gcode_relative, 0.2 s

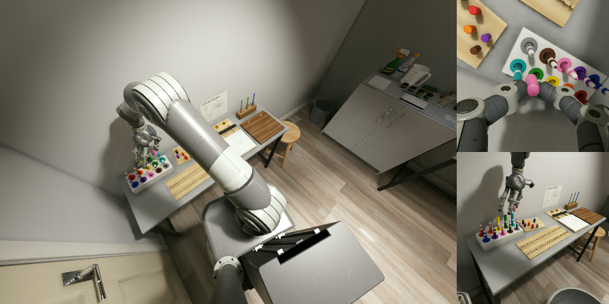R 607 336 963, -7 8 -99, -65 75 10, 11, tips 0 -18 176, 30 102 173, 0 16 178, -30 96 175. Base. Camera 3 130 1703, 48 -21 -85, -40 -92 0

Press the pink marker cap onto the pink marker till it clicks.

G91 G1 X-22.0 Y39.9 Z-6.0 A0.0 B0.1 C1.8 S0.0
